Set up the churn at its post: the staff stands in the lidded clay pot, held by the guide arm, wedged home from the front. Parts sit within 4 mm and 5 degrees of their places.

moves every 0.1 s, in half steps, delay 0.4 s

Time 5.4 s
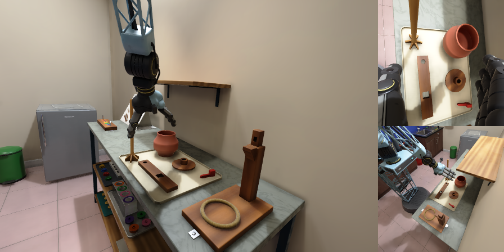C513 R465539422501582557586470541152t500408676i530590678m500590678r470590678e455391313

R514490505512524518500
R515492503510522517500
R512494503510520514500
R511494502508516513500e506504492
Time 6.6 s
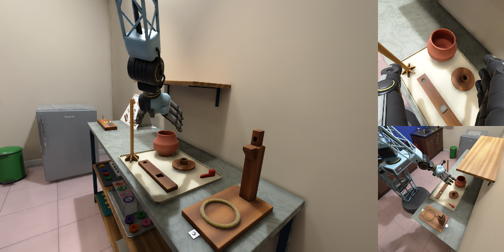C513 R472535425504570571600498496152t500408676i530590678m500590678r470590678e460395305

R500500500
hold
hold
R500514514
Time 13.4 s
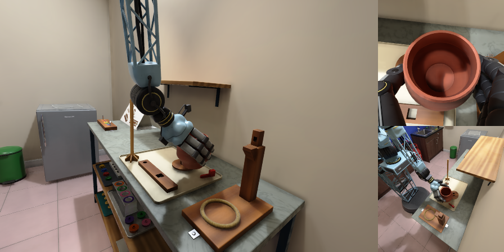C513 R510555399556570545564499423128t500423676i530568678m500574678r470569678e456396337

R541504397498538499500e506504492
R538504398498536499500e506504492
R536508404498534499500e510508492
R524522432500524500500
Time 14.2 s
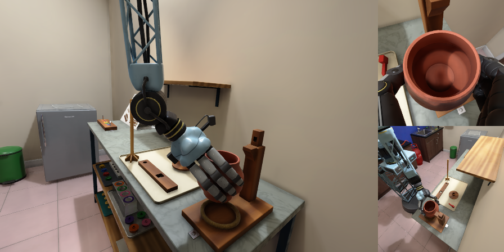C513 R527558357571570513519499402128t500423676i530568678m500574678r470569678e458397332

hold
hold
R496506499499500502500
R491512499501500503500
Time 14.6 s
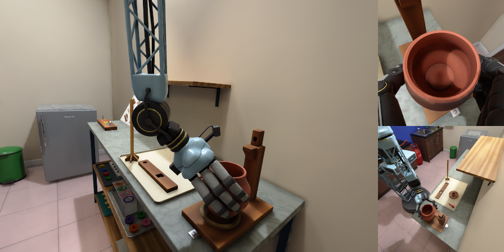C513 R529563352571569508513499401128t500423676i530568678m500574678r470569678e462401332

R491516499
R494516498
R496516499
R499514502
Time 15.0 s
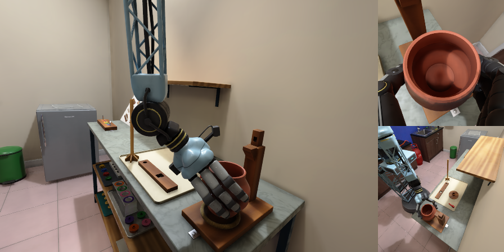C513 R529563352571570508513499401128t500423676i530568678m500574678r470569678e463402333

R500506500
hold
hold
R497498501
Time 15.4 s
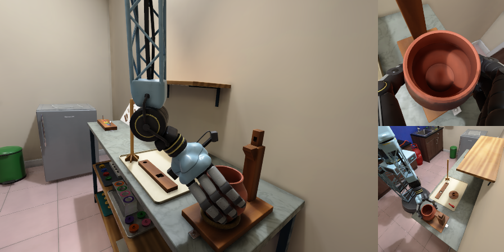C513 R528567352571570508513499401128t500423676i530568678m500574678r470569678e465404333

hold
hold
R497498501
hold
hold
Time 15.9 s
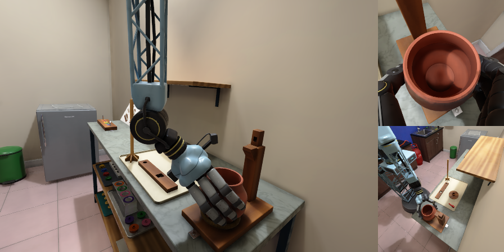C513 R528568352571570509513499401128t500423676i530568678m500574678r470569678e466405333

hold
R500500500t500520502i500494501m500488502r500490502
Rt500509503i500509501m500495502r500508501
Rt500493502i500529495m500506502r500528495
Rt500486501i500550482m500510501r500543486
Ri500541483m500507501r500538485
Rt500493499i500528483m500510498r500526486
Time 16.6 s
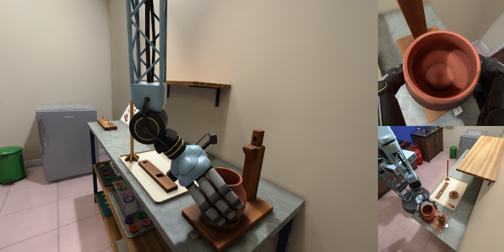C513 R528568352571570509513499401128t500423676i530569678m500575678r470570678e466406333

Rt500495499m500506499
R500500500t500496499r500509493
Rt500497499i500505496r500506495
R489488498
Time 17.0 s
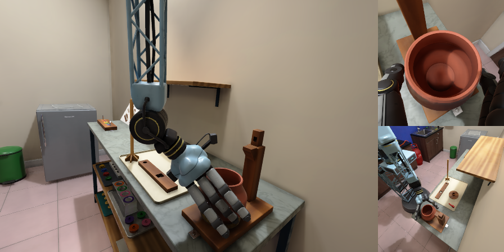C513 R528568352571570509513499401151t500411677i530617663m500585679r470613666e466406333

R467468495i500504496
R449446497t500503500i500501499m500497500
R438432502t500507500m500493500
R446422519t500509499m500490499
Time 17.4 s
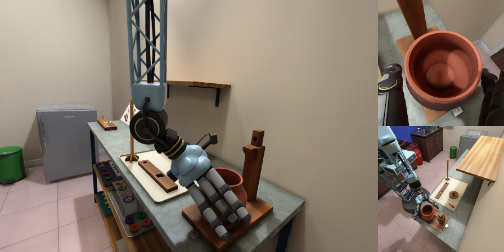C513 R527568352571570509513499401152t500408677i530624658m500591678r470624657e466405333

R456414543t500510499m500490499
R466412564t500509499m500490500
R468414575499498502500t500508499m500490500
R468420580498496499500t500507500m500489500
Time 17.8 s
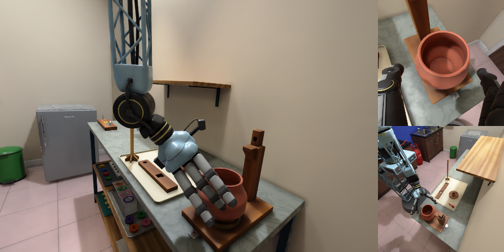C513 R516555353571570509513499401145t500414677i530625657m500583679r470625657e453393332

R464424585498496499500t500506500m500489500
R460430587500496500500t500507500m500489500
R455434588500496500500t500507500m500489500
R450440587500494500500t500508500m500488500
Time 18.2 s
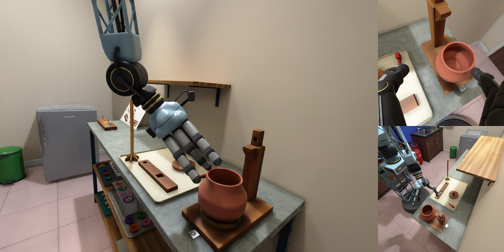C513 R510540365570570509514499401125t500424676i530625657m500572678r470625657e437383335

R448444588500492500500t500508500m500488500
R443448587500492500500t500509499m500488500
R439450587499492497500t500509499m500489500
R434454586499492497500t500509500m500489500
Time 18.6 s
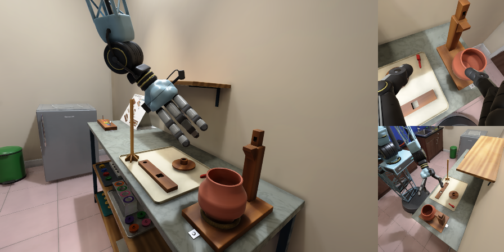C513 R502526382571570511516499401104t500431676i530625657m500559678r470625657e419375337

R430460585498490499500t500509500m500488500
R425464582500488500500t500510500m500488500
R422466580501488498500t500510500m500488500
R416470574501486498500t500511500m500490500
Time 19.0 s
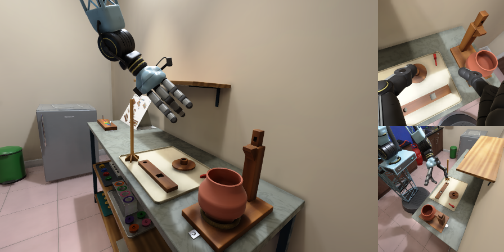C513 R490516400571569514522498402081t500440676i530625657m500545678r470625657e407371338

R411476570499486497500t500511500m500495500
R407480562499484497500t500512500m500496500
R400486555499482497500t500512500m500498500
R394490542501482498500t500512500
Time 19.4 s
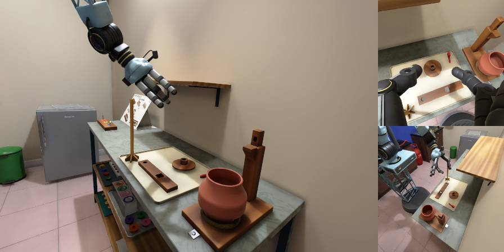C513 R475508417570568519529498404057t500451676i530625657m500531678r470625657e399369338

R389496531501480498500t500502499m500496499
R387502517499478497500t500507498i500496503m500487496r500496503
R386508500499476497500t500502500i500500499m500501500r500499500
R395512487499478497500t500504500i500501499m500504501r500501499
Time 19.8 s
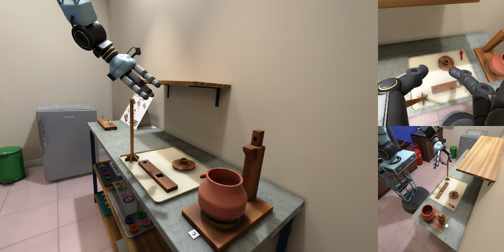C513 R455505429569567527539496408039t500464676i530625657m500526678r470625657e394369339

R415512483501482498500t500503501
R444510486501488498500t500503500i500499501m500496499r500500501
R475504495t500500501i500500501m500501500r500500501
Rt500501500
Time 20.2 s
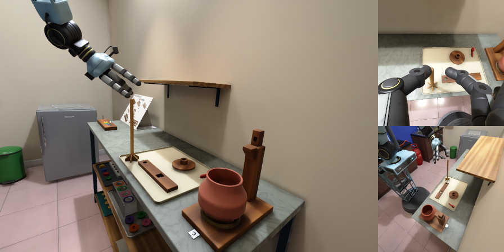C513 R433505432566566537552495415028t500469675i530623658m500520677r470622659e388368337

hold
Rt500501500
R501500498r500501499
hold
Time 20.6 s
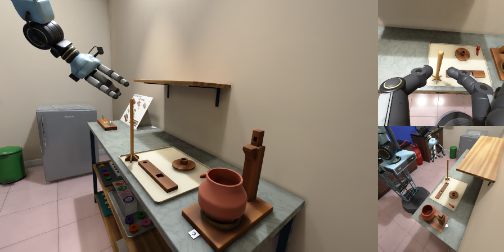C513 R422507430564565542558495419029t500471676i530624657m500524677r470624657e384367336

Rr500502498
R504500498
hold
R501500498
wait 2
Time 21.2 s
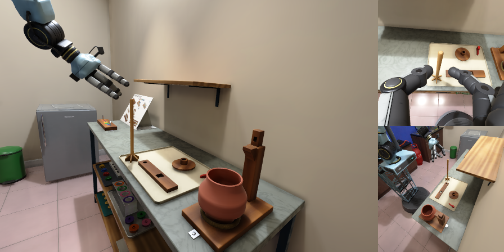C513 R423507430564565542558495419030t500472676i530625657m500525678r470623659e384367335

R512514511
R527528521
R537540530
R539540531
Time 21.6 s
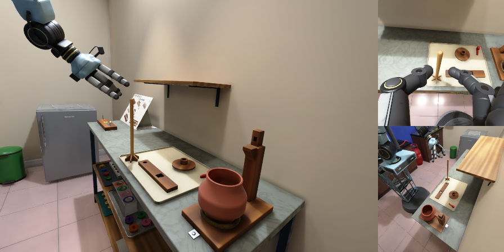C513 R423507430564565542558495419030t500472676i530624657m500525678r470623659e384367335

R535536526
R531530521
R523522516
R515516510t500502500m500499500r500502498
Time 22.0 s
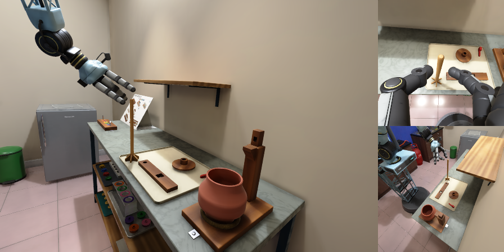C513 R429513435564565542558495419030t500472676i530624657m500525678r470623659e390370345

R508510506t500505500m500496500
R505506503
R503502502t500505500m500496500
Rt500505500m500496500
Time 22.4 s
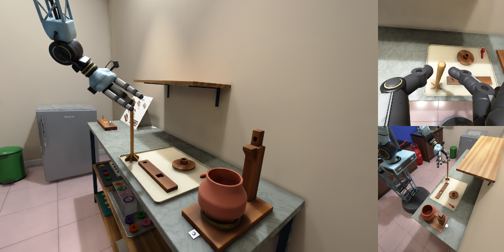C513 R434518438564565542558495419030t500472676i530624657m500525678r470623659e394373351

R500500500t500505500m500496500
Rt500505500m500496500
Rt500505500m500496500
Rt500501500m500501500
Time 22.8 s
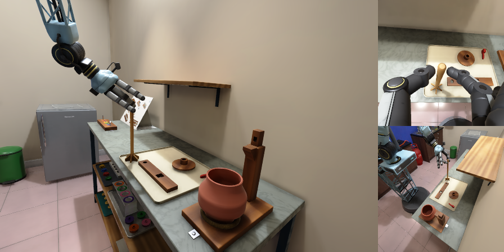C513 R435519439564565542558495419019t500478676i530624657m500520678r470622660e395374353

Rt500507497i500497503m500489496r500501499
Rt500514494i500493506m500477490r500498502
Rt500519491i500493506m500469485r500494505
R500498500i500492506r500492506
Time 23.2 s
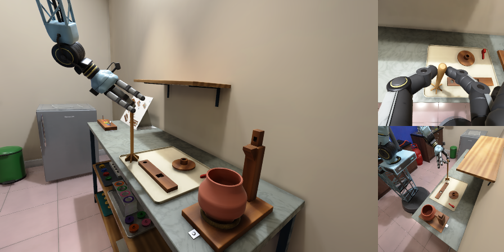C513 R435519439564565542558495419013t500482676i530624657m500518678r470622660e395374353

Rt500520491i500492506r500491506
Ri500492506r500494504
R500500500i500492505r500498501
Ri500492505
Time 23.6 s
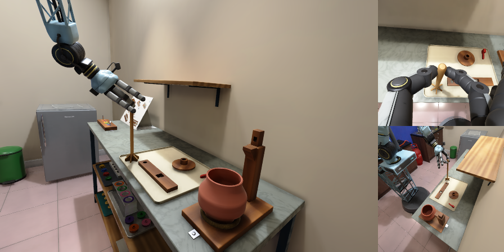C513 R435519439564565542558495419010t500483675i530618662m500516677r470617663e395374353

Ri500492505r500503498
Ri500492505
hold
hold
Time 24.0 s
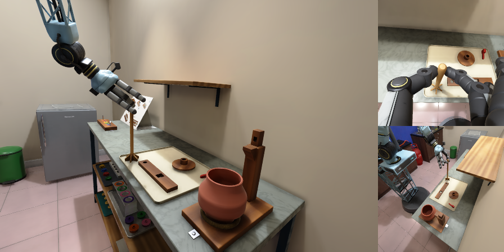C513 R435519439564565542558495419010t500483675i530608669m500516677r470604673e395374353

hold
hold
hold
hold
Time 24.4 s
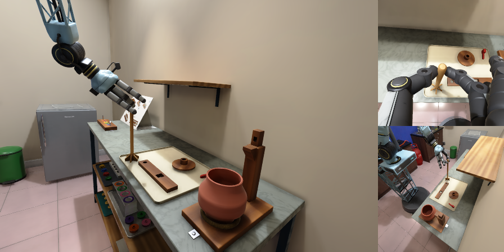C513 R435519439564565542558495419010t500483675i530600675m500516677r470604673e395374353

hold
R500494500
R500486500
R500474500
R498466499
R500458500
R500454500
R501464498
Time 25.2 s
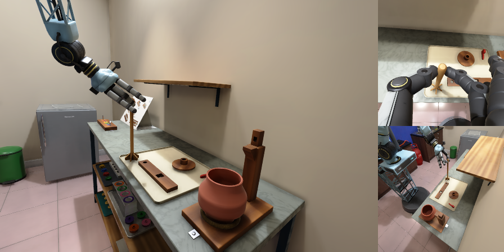C513 R435517439564565542558495419010t500483675i530600675m500516677r470604673e394373351

R501480498
hold
hold
hold
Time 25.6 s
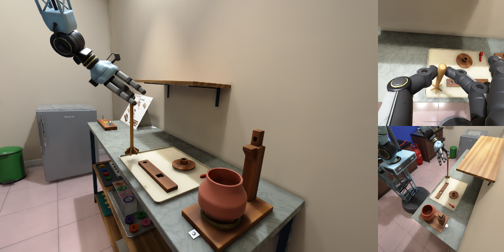C513 R435509439564565542558495419010t500483675i530600675m500516677r470604673e391370345

R506496495500504500500
R516492491500506500500
R528486483500510500500
R537482477500512500500
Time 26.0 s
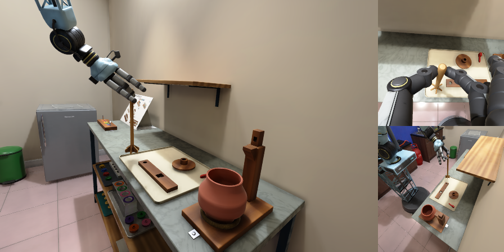C513 R435508439564565542558495419010t500483675i530600675m500516677r470604673e390369342

R549476468500516500500
R557470462500518500500
R568464454500520500500
R576462445500522500500
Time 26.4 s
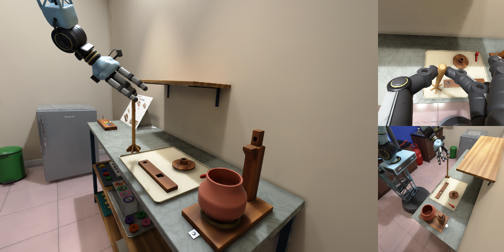C513 R439506437566565539554495416010t500483675i530600675m500516677r470604673e390369341

R579460440500522500500
R580462436498520499500
R579462433498520499500
R579464430500518500500
